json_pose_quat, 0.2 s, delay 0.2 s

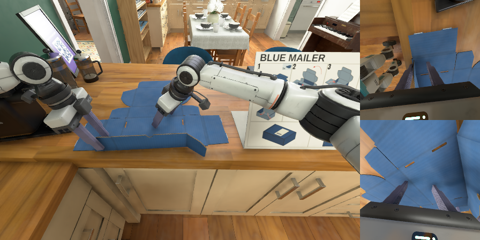R 573 66 19, 27 37 -89, -81 59 0, 84. L 455 262 28, 1 -21 -98, 100 6 0, 44. Base. Head 0 45. Camera 149 0 427, 71 0 -71, 0 -100 0
{"right": {"position": [0.573, 0.066, 0.019], "rotation": [0.208, -0.441, 0.867, 0.106], "gripper": 0.084}, "left": {"position": [0.455, 0.262, 0.028], "rotation": [0.077, 0.683, 0.723, -0.073], "gripper": 0.044}, "base": [0.000, 0.000, 0.000], "head": [0.000, 0.786]}

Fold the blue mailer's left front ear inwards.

{"right": {"position": [0.570, 0.061, 0.000], "rotation": [0.192, -0.446, 0.869, 0.099]}, "left": {"position": [0.500, 0.242, 0.028], "rotation": [0.077, 0.683, 0.723, -0.071]}}
